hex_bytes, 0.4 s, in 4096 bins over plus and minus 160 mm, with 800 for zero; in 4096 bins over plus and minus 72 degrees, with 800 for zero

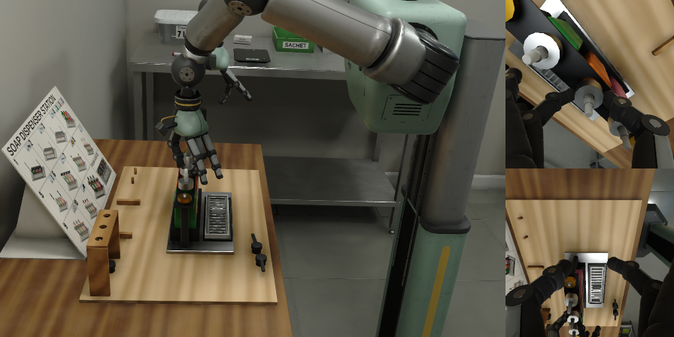R -85 512 1496, 0 100 0, 99 0 13, 42, tips 0 -31 145, 23 101 131, 0 29 146, -23 103 129. L -122 598 1251, 0 100 0, -74 0 68, 30, tips 0 24 145, 23 -83 143, 0 -24 147, -23 -86 142. Base. Camera 764, 3 43 90, 100 -6 0

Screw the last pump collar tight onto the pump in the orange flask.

800800800800800800AB78008008008008008008008008008008008007FE7F67F38058053B5BB180081F8038007EA7FA8007C58038007EC7F8800800800
